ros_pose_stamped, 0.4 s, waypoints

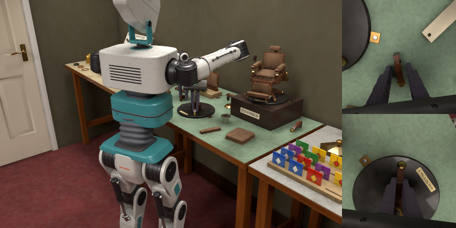R 414 -100 35, 0 0 -100, -35 94 0, 13. L 591 67 25, 0 1 -100, 5 100 1, 32. Base. Camera -1134 -848 753, 79 46 -40, 49 -87 -4
right_pose: {position: {x: 0.4137, y: -0.0998, z: 0.0347}, orientation: {x: 0.178, y: -0.984, z: -0.001, w: 0.001}}
right_gripper: {position: 0.0132}
left_pose: {position: {x: 0.5911, y: 0.0674, z: 0.0252}, orientation: {x: -0.027, y: -1.000, z: -0.003, w: 0.000}}
left_gripper: {position: 0.0324}
base: {forward: 0.0000, left: 0.0000, turn_left: 0.000}

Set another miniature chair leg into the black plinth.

right_pose: {position: {x: 0.4132, y: -0.0998, z: 0.0330}, orientation: {x: 0.179, y: -0.984, z: -0.002, w: 0.002}}
right_gripper: {position: 0.0322}
left_pose: {position: {x: 0.5908, y: 0.0674, z: 0.0252}, orientation: {x: -0.027, y: -1.000, z: -0.003, w: 0.000}}
left_gripper: {position: 0.0004}
